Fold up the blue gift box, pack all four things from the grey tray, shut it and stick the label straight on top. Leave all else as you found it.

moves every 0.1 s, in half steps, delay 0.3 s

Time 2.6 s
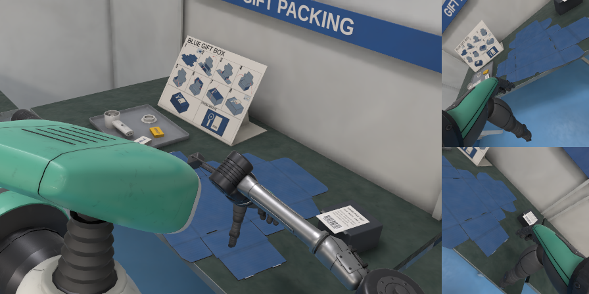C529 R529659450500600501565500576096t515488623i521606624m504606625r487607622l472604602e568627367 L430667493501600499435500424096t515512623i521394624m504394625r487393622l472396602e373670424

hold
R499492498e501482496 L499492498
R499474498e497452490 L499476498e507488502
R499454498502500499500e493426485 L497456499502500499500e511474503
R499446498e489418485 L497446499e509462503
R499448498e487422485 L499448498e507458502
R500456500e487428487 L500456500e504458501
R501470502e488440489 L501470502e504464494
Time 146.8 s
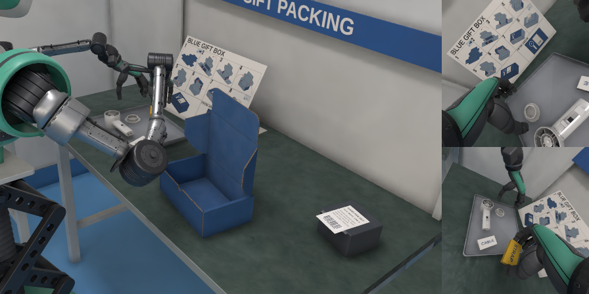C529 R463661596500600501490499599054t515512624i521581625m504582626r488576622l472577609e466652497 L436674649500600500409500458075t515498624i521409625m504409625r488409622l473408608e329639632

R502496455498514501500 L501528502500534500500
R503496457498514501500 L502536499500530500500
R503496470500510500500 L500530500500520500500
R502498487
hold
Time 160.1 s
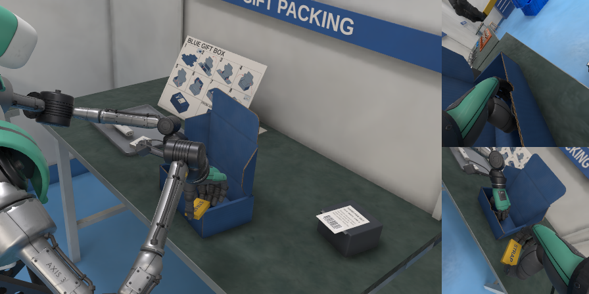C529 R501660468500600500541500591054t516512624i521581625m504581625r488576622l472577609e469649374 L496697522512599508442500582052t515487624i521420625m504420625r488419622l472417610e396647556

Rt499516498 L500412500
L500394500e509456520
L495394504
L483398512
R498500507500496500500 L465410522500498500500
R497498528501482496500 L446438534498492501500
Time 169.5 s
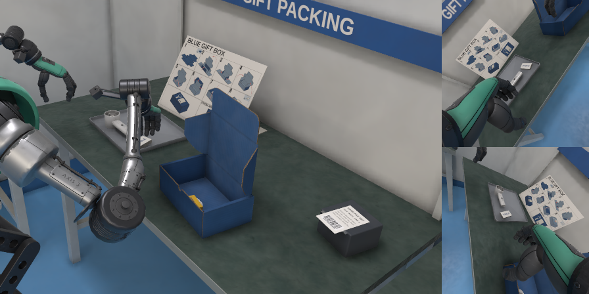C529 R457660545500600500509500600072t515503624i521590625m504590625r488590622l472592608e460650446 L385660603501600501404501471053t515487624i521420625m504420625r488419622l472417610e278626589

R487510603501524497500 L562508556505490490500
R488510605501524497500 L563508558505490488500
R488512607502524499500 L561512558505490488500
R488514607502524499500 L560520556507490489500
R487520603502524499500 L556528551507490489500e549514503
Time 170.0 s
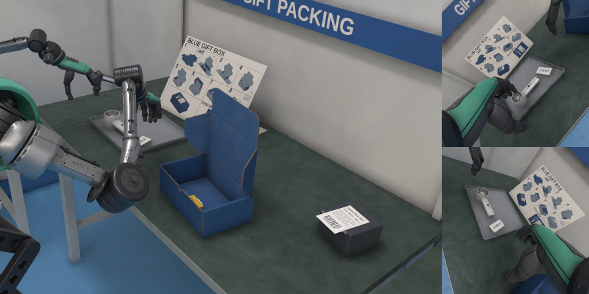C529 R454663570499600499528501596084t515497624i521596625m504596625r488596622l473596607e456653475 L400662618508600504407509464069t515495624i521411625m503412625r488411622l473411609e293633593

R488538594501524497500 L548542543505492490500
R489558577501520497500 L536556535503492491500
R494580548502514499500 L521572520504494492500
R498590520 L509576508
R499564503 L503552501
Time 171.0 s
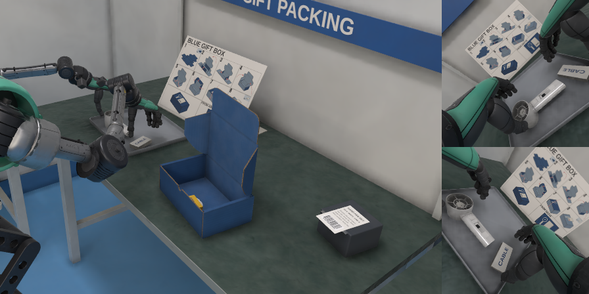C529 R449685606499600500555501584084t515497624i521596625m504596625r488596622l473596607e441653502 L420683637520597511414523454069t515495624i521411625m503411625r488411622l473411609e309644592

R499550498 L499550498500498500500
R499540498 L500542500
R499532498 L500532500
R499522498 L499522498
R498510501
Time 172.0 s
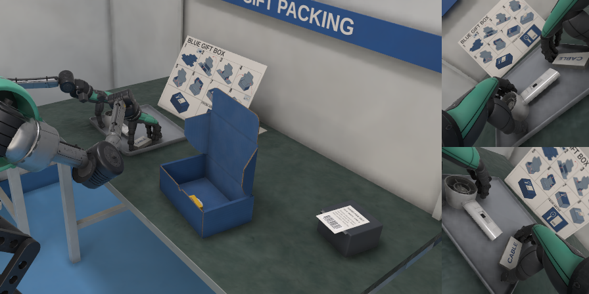C529 R449697606500600500555500584084t515497624i521596625m504596625r488596622l473596607e438656500 L420695637520597511415523453069t515495624i521411625m503411625r488411622l473411609e310648590

Ri500495500m500495500l500495502 Li500505500m500505500l499503500
Rt499505500i500494500m500495500r500495500l499495501 Lt500495500i500505500m500505500r500504500l499500499
Rt499505500i500494500m500495500r500495500 Lt500496500i500505500m500505500r500505500l499498498
Rt500505500i500495500m500495500r500495500l500496500 Lt500496500i500505500m500505500
Rt500504500i500495500m500495500r500495500l500496500 Lt500496500i500505500m500505500r500505500l500493498
Rt500499500i500499500m500499500r500495500l500496500 Lt500501500i500505500m500500499r500505500
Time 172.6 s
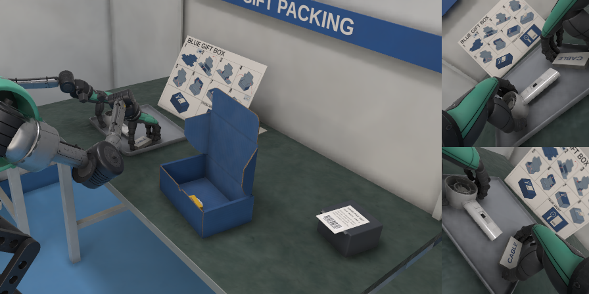C529 R449697606500600500555500584072t515503624i521589625m504590625r488590622l473587610e438656500 L420695637520597511415523453057t515489624i521417625m504418625r488415622l473417611e310648589

Rt500506500i500497500m500499500r500495500l500499500 Li500505500r500505500
Rt501513500i500494500m500498500 Lt500499500i500501500m500501500r500506500l500501500
Rt501519499i500492500m500497499 Lt500491499i500502499m500503500l500501500
Rt501517499m500496499 Lt501485499i500504499m500504500
Rt500517499i499489500m500494499r499498500l500499500 Lt501482498i500507499m500505499l500502500
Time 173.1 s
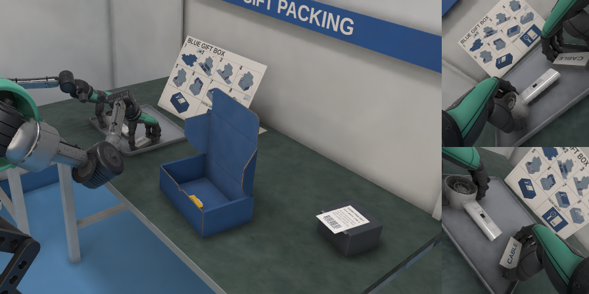C529 R449697606500600500555500584067t515505624i521586625m504587625r488582622l472583610e438656500 L420695637520597511415523453053t515489624i521424626m504420625r488423622l473409609e311648589

Rm500493499 Lt501484498r500503499
Lt500484498i499509499m500507499
Ll500501500
Ll500501500
Ll500502500
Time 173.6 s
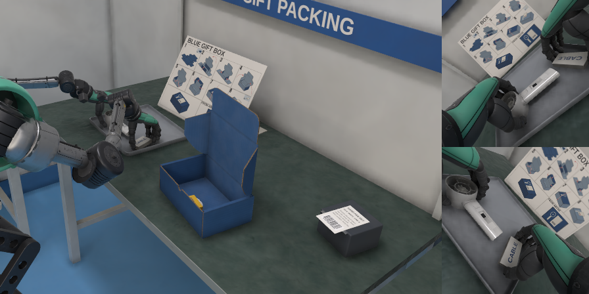C529 R449697606500600500555500584064t515507624i521586625m504587625r487580622l472582610e438656500 L420695636520597511415523453049t516486624i521423625m504420625r488426622l473413609e311648589

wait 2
R500454500 L500462500
R502410499e520472508 L500424500l500501500
R501386497e525464511 L497402499500500500500
R500392487e523468507 L493408492499502503500
R502400468500490500500e528480489 L484414484497504505500i500508499l500501500
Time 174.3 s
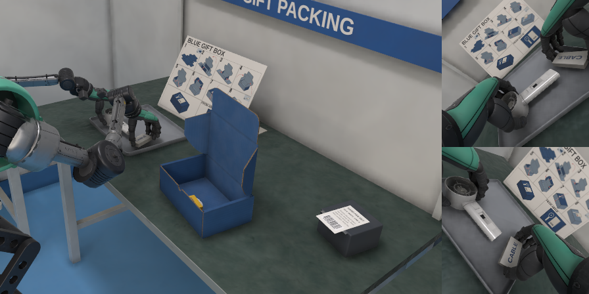C529 R449691606499600500555500584064t515507624i521586625m504587625r487580622l472582610e439656500 L420690637520597511415523453049t516486625i521424625m504421625r488427621l473415609e310647590

R507412445500480500500e537490465 L475422474496508508500
R512438419500478500500e544504440 L462438462497510509500
R512464401498476501500 L452452450497510509500
R512482393498476501500 L444466443495510510500
R511490391498476501500 L439478440495510510500t499483498l500501500
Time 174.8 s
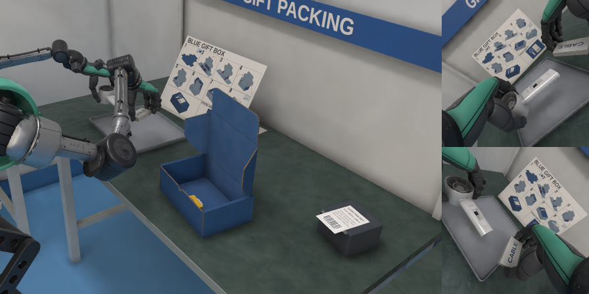C529 R450666598500600501547499588064t515507624i521586625m504587625r487580622l472582610e447649498 L416668633516598509412519456049t516486625i521424625m504421625r488427621l473417609e307639594

R512494389498476501500 L436488439495510510500e439474494
R512494389498476501500 L435492437495510510500
R513494391499476503500 L435492437495510510500
R513496391499476503500 L435494437493510511500
R513496391498476501500 L435494437493510511500l500501500
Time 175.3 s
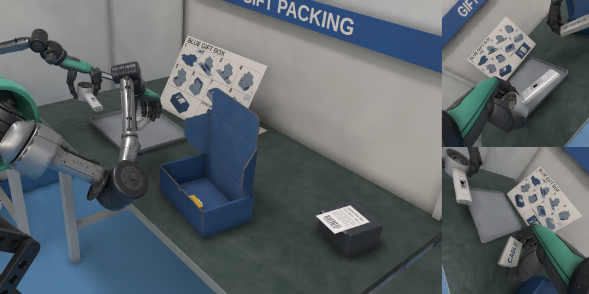C529 R454661570500600501528499596064t515507624i521586625m504587625r487580622l472582610e456653475 L400662617509600505407510463049t515486625i521424625m504421625r488427621l473418609e293633593

R511496398500478500500 L439494440495510510500
R506496435500486500500 L461496462
R502498474498494501500 L485500486
hold
R503502503
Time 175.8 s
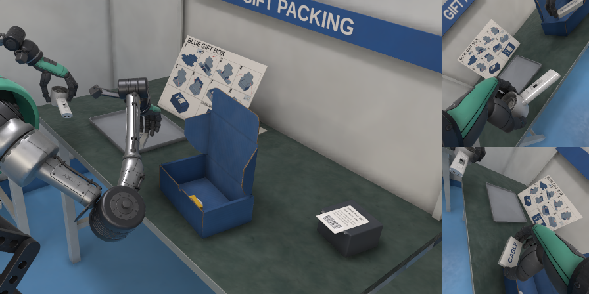C529 R457660542501600501508499600064t515507624i521586625m504587625r487580622l472582610e460650445 L384660601500600501404501471049t515486625i521424625m504421625r488427621l473419609e277626589

L500500500498500501500
L499498498
R499498496
hold
hold
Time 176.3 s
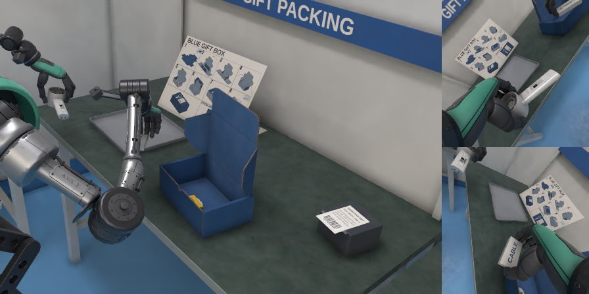C529 R458660541500600500506500600064t515507624i521586625m504587625r487580622l472582610e460649442 L383660601500600500404500471049t515486625i521424625m504421625r488427621l473419609e276625588

hold
B500497497
B500488486
R501500497 B500475472
B499463458
B499453447
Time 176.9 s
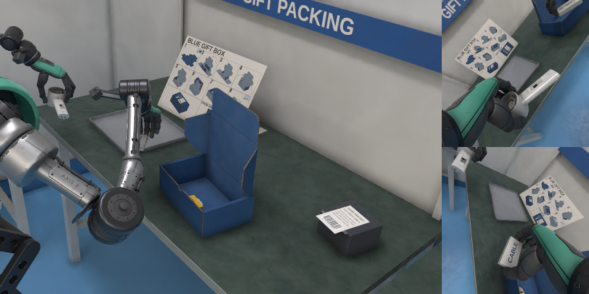C529 R458660541500600500507500600064t515507624i521586625m504587625r487580622l472582610e460649441 L384660601500600500404500472049t515486625i521424625m504421625r488427621l473419609e276625588

B498447440
B498445438
B498448439
B498453445
B498461454
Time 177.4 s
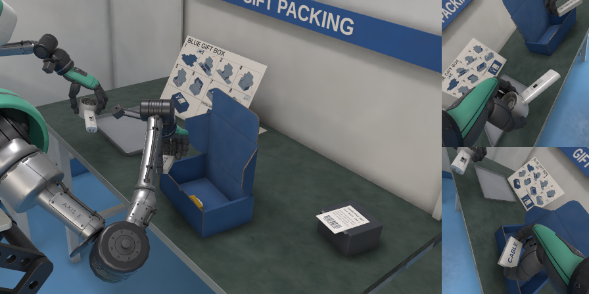C529 R481660509500600500523500597064t515507624i521586625m504587625r487580622l472582610e467649411 L417660580500600500401500487049t515486625i521424625m504421625r488427621l473419609e309625585

B499471467
B500484481
hold
hold
hold
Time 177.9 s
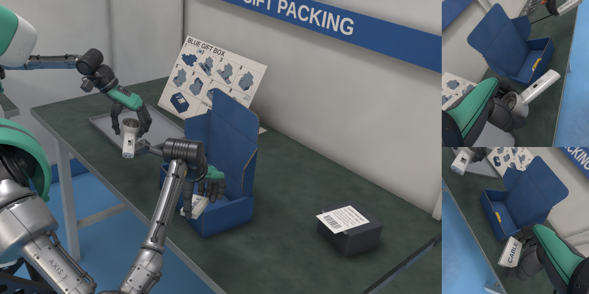C529 R500660468500600501540500592064t515507624i521586625m504587625r487580622l472582610e468649374 L451660549500600500400499506049t515486625i521424625m504421625r488427621l473419609e345625575

hold
hold
hold
hold
hold
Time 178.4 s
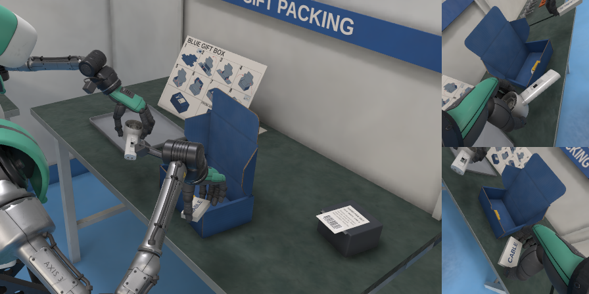C529 R500660467500600500541500591064t515507624i521586625m504587625r487580622l472582610e468649373 L451660549500600500400500507049t515486625i521424625m504421625r488427621l473419609e347625574

hold
hold
R499498521499486498500
R496496545501470496500 Lt501483497r500501500l500501500
R493494557500464494500
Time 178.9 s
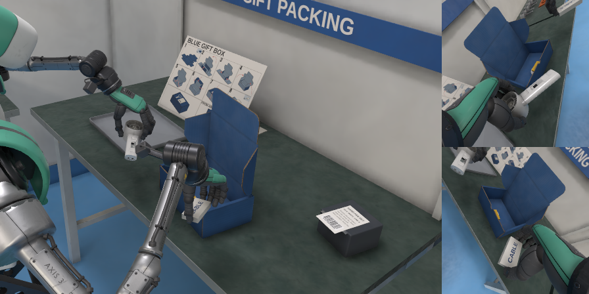C529 R501660467500600500541500591064t515507624i521586625m504587625r487580622l472582610e468649372 L452660549500600500400500507049t515486625i521424625m504421625r488427621l473419609e347625574

R493496557500464494500
R493496557502464493500
R494496554502464493500 Ll500502500
R494496552500464494500
R494496554501464496500
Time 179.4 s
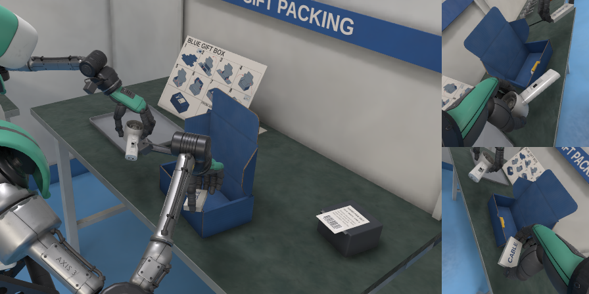C529 R500659477504600500519499598064t515507624i521586625m504587625r487580622l472582610e473650383 L452660549500600500400500507049t516486624i521424625m504421625r488427622l473419609e347625574

R494494554503464495500
R494494554502464493500
R494496554500464494500 Lt500484498l500502500
R493496555501466496500
R494496559501470496500
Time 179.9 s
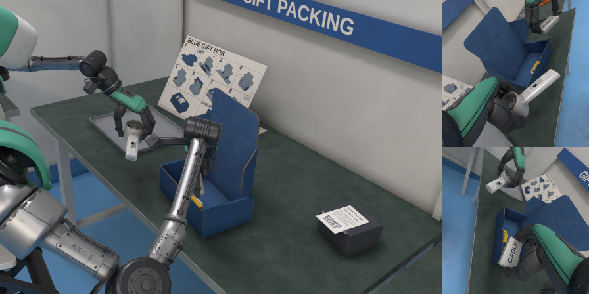C529 R498658492508600503485499599064t515507624i521586625m504587625r487580622l472582610e478650397 L452660548500600500400500507049t516486624i521424625m504421625r488427622l472421609e347625574

R494498565501474496500
R494512578501484496500
R493532582501494497500i500489499m500494500
R494562561
R497588530
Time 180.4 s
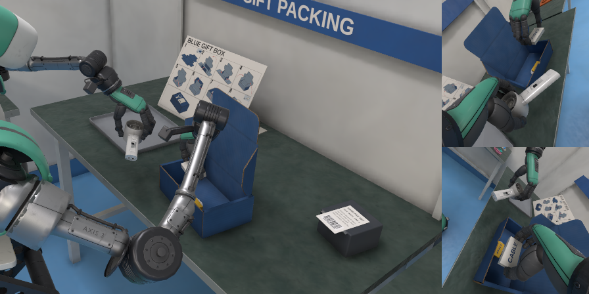C529 R497658508512599506457500590064t515507624i521586625m504587625r487580622l472582610e480647414 L452660548500600500400500507049t515486624i521424625m504421625r488427622l472423609e347625574

R499602509
R500600500
R499580498
R499558498
R500536500
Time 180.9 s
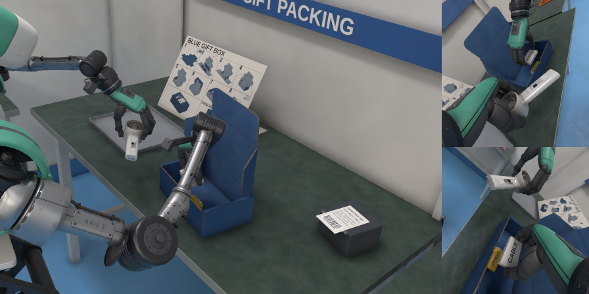C529 R495675521512599506454500589064t514507624i521586625m504587625r487580622l472582610e476651423 L452660548500600500400500507049t515486624i521424625m504421625r488427622l472423609e347625574

R499524498
R499510498
hold
hold
Rt501512500i500492500m500496500
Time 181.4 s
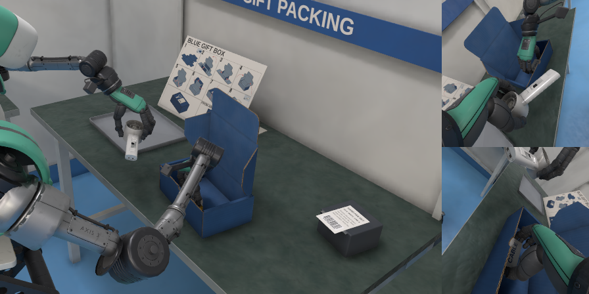C529 R495690521512599506454500589064t515507624i521586625m504587625r487580622l472582610e473656421 L452660548500600500400500507049t515486624i521424625m504421625r488427622l472423609e347625574

Rt500504500i500497500m500498500
Rt500499500i500501500m500501500r500501500
Rt500499500r500502500l500502500
Rt500499500i500502500m500502500r500503500l500503500 Lt499483498l500501500
Rt500498500i500502500m500503500r500503500
Rt500495500i500506500m500506500r500507500l501504500
Rt500494500i500506500m500506500r500513500l500508498
Rt501496500m500503500
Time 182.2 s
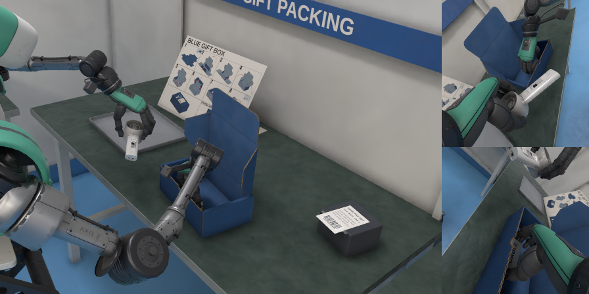C529 R495690520512599506454500589068t514504624i521588625m504588625r487581622l472584610e473656421 L452660548500600500400500507049t515486624i521424625m504421625r488427622l472423609e347625574

Rm500501500l500507498 Ll500501500
Rl500503499
hold
R500492500l500501500
R500458500
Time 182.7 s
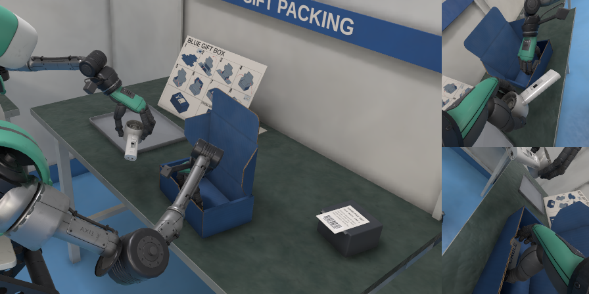C529 R495690520512599506454500589080t515499624i521594625m504594625r487594622l472592608e473656421 L452660548500600500400500507049t515486625i521424625m504421625r488427622l472424609e347625574

R500418500
R500396500
R499392496
R502396480
R505410458 L503498497500498500500
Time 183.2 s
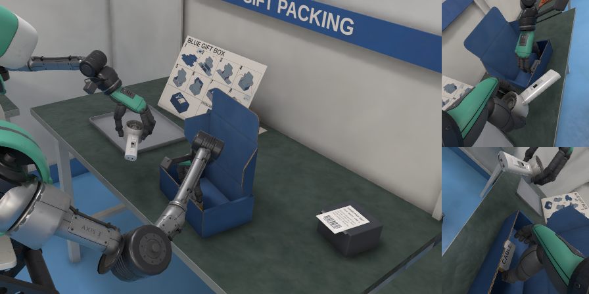C529 R495682521513599506454500589080t515499624i521594625m504594625r487595622l472595607e475654422 L452660548500600500400500507049t515486625i521424625m504421625r488427622l472425609e347625574

R506444435501506502500 L527498481501486496500
R506476422499514504500 L554498466503472491500
R509498424499526504500 L566498456504466486500
R508502434500534506500 L567496455504466486500
R506504441498536507500 L568496457504466486500t501483497i499508499m501507498l500501500
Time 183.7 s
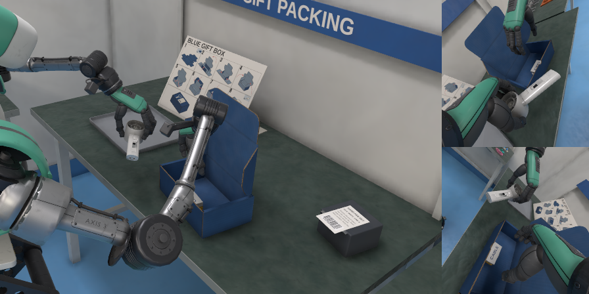C529 R496658513513599507456500590080t515499624i521594625m504594625r487595622l472595607e480647418 L454660547501600500400501503049t515486625i521424625m504421625r488427622l472425609e349626574

R504504442498536507500 L569496459504464486500
R506504441500538506500 L569498459504464486500
R506504441500538506500 L569498461504466486500
R506502441500536506500 L575502472505468488500e586516460
R506504441498536507500 L579508489503474489500e576508461
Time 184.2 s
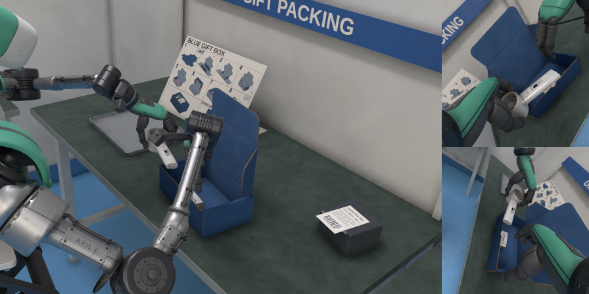C529 R498658495509600503483498599080t515499624i521594625m504594625r487595622l472595607e478651401 L472659537512599505405513472049t515486624i521424625m504421625r488427622l472425609e372638571

R506504441498538507500 L580526512502484493500e553506470
R506504441498538507500 L572548529
R506502441500536506500 L552572531
R506502446500534506500 L530594522
R502502466499522503500 L516606512
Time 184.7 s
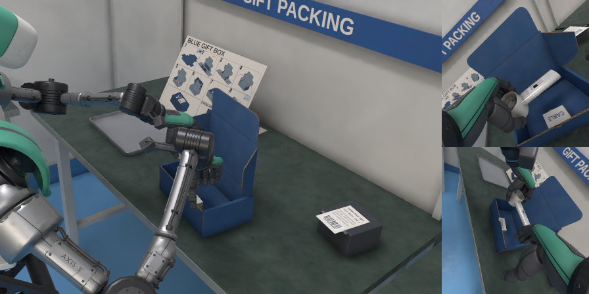C529 R500659479504600501518498598080t515499624i521594625m504594625r487595622l472595607e473651384 L493662532519598512416522450049t515486624i521424625m504421625r488427622l472426609e393642561

R500500487498508501500 L511604509e489530487
L507586508e493522490
Re501494497 L504562505e493516492
L501540502
L498524501
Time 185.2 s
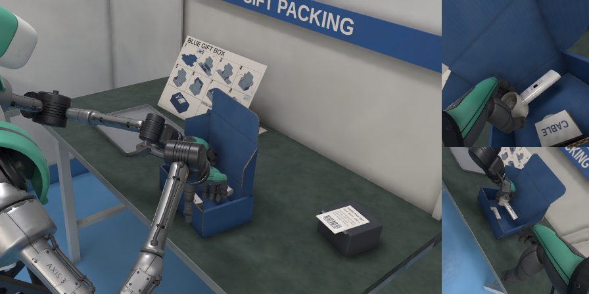C529 R501660468500600500541500591080t515499624i521594625m504594625r487595622l472595607e469650374 L502685537519597512417522449049t515486624i521424625m504421625r488427622l472426609e394649556

hold
hold
hold
hold
Rt500503500i500496500m500497500r501497500l500497501 L500500500t501487498i500506499m500505499r500501500l500501500
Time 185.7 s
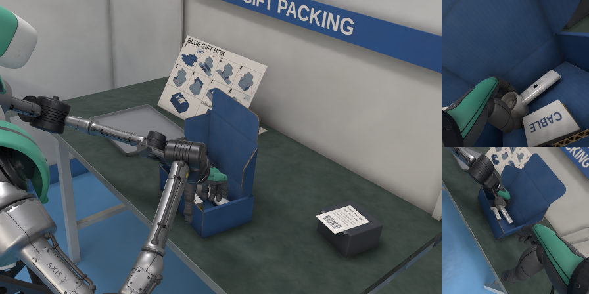C529 R501660468500600500541500591080t515499624i521594625m504594625r487595622l472595607e469649374 L502695538519597512417523450049t515486624i521424625m504421625r488427622l472426609e393652554

Rt500509500i500490500m500492500r501492500l500492502 Lt500496500i500502500m500502500r500501500
Rt500512500i500487500m500488500r500488500l500488502 Lt500501500i500499500m500499500r500499500l500499500
Rt500512500i500487500m500488500r500488500l500489500 Lt500501500i500498500r500498500l500498500
Rt500511500i500487500m500488500r500488500 Lt500501500i500498500m500498500r500497500l500497500
Rt500511500i500490500m500489500r500488500l500493499 Lt500502500i500498500m500498500r500497500l500496500
Rt500509500i500495500m500495500r500495500 Lt500505500i500493500m500494500r500493500l500493500
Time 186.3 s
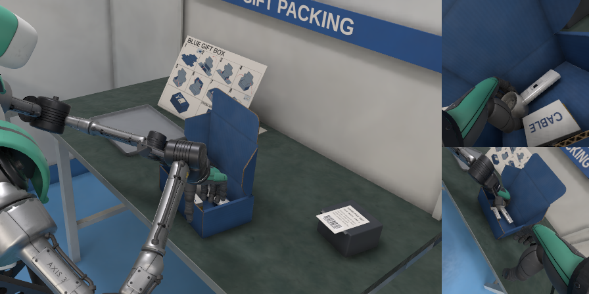C529 R501660468500600500541500591065t515506624i521585625m504587625r488588622l473586610e469649374 L503695538519597512417523449051t515488624i521424626m504421625r487427622l472426609e393652554

Rt500503500i500497500m500496500r500495500 Li500492500m500491500r500489500l500488500
Rt500503500i500499500m500498500r500498500 Lt500503500m500491500
Ri500498500 Lm500493500
Rt500501500i499500500
Rt500504500i500498500m500498500
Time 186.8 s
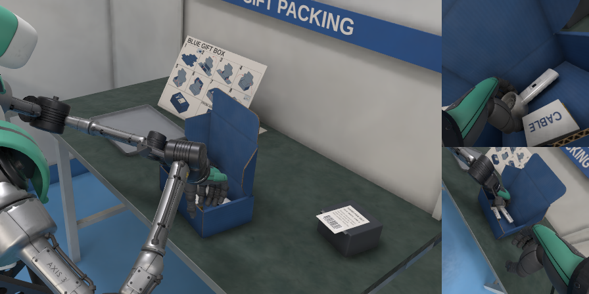C529 R501660468500600500541500591037t515521624i521572625m504574626r488574622l473575609e469649374 L502695538519597512417523449061t515492624i521417626m504415625r487418622l472417609e393652554

Rt500501500i500501500m500499500 L498492501t500499500
L496460499m500499500
Ri500501500m500501500 L492426496
L491406492m500502500
L489398493m500504500e510466518
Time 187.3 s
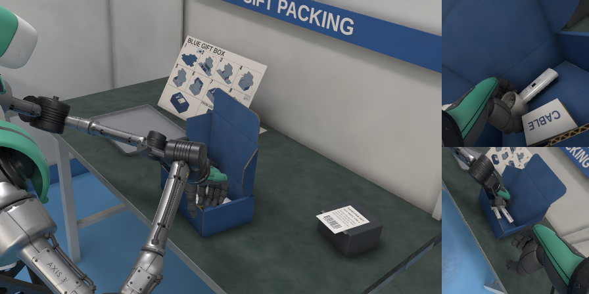C529 R501660468500600500541500591032t516523624i521570625m504571625r488572622l473575609e469649374 L502695538519597512417523449066t515493624i521414626m504410625r487413622l472411609e393651555

L484400488m500505500e510464518
L474404483m500503500e505468515
L453426471e492480515
R499494504502502499500 L433446467501502502500
R503468528505510496500 L421472477498514507500
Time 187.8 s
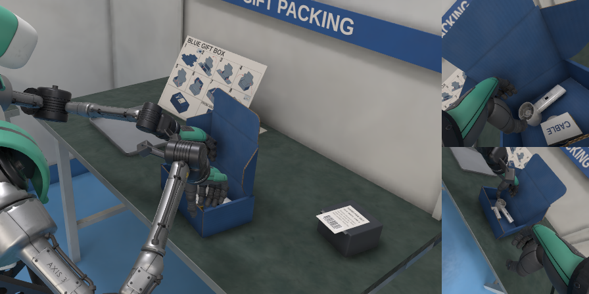C529 R501660468500600500541500591034t515523624i521571625m504572626r488572622l473575609e469649374 L500671536520597512417523449064t515492624i521414626m504412625r487413622l472411609e394644559

R508436558508518493500 L421488496497524509500
R511422574510522491500 L425498520495532512500
R512420576510522491500 L428502536496534514500
R511420574510522491500 L431502546496534514500
R513420572510522491500 L433502547496534514500
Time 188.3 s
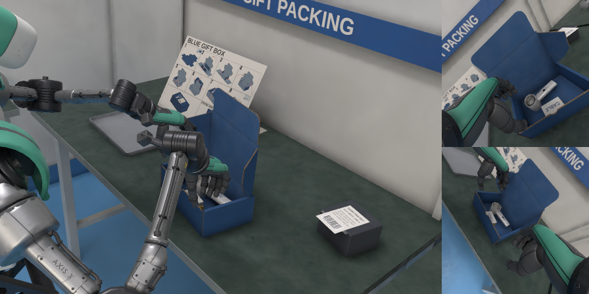C529 R502653474502600503547496588034t515523624i521571625m504572626r488572622l473575609e473649380 L483659530517598510412520457064t515492624i521414626m504413625r487413622l472411609e386641565

R512422570510522493500 L436500548496534514500
R511422572512522492500 L436502548498534513500
R511422574511522490500 L434502551498532513500
R513422573511522490500 L439502547495530512500
R517424572511524490500 L463498529496520508500
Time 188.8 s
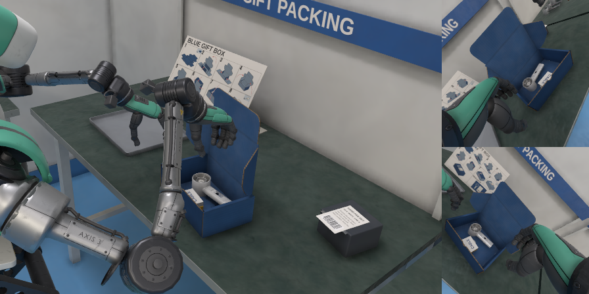C529 R506632494511599511563485576034t515523624i521571625m504572626r488572622l473575609e483643405 L464660541507600503401508486064t515492624i521414626m504413625r487413622l472411609e361633573

R526432574510522491500 L486498509
R550456570508518491500
R570486566506512494500
R574524552
R560548537 L500500500
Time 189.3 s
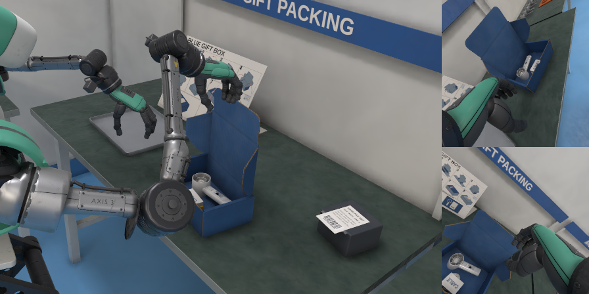C529 R510612514522596516575473560034t515523624i521571625m504572626r488572622l473575609e485629428 L452660550500600500400500507064t515492624i521414626m504413625r487413622l472411609e347625574

R537540517
R514518504
hold
hold
hold
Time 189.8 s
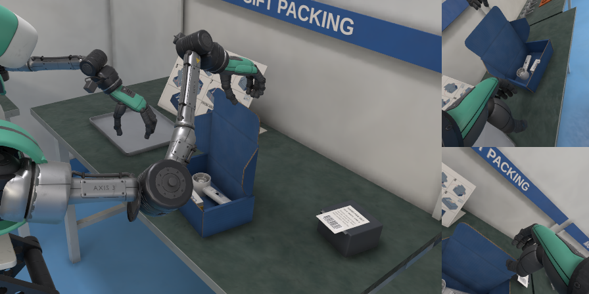C529 R525616527525595517578470555034t515523624i521571625m504572626r488572622l473575609e483627435 L452660550500600500400500507064t515492624i521414626m504413625r487413622l472411609e347625574

hold
R502500499 L502500499
R503500501
hold
hold
hold
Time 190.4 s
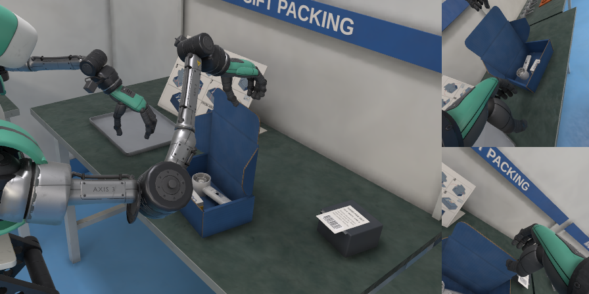C529 R525617527525595518578469555034t515523624i521571625m504572626r488572622l473575609e483627435 L452660550500600500400500507064t515492624i521414626m504413625r487413622l472411609e347625574

R499520498501502497500t500505500i500496500m500495500r500495500l500495500
R502540499503502497500
R504548499503502497500t500505500i500496500m500494500r500495500l500495500
R504540499503502495500t499504500i500496500m500494500r500495500l500495500
R500524500t499504500i500496500m500494500r500495500l500495500
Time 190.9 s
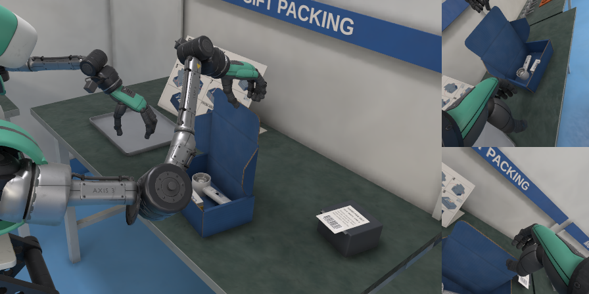C529 R526620527526595518578468554029t515525624i521570625m504569626r488570622l473572609e483628434 L452660550500600500400500507064t515492624i521414626m504413625r487413622l472411609e347625574

Rt500504500i500496500m500494500r500495500l500495500
Rt500504500i500496500m500494500r500495500l500495500
Rt500504500i500496500m500494500r500495500l500495500
Rt500505500i500495500m500494500r500495500l500495500
Rt500505500i500495500m500494500r500494500l500495500
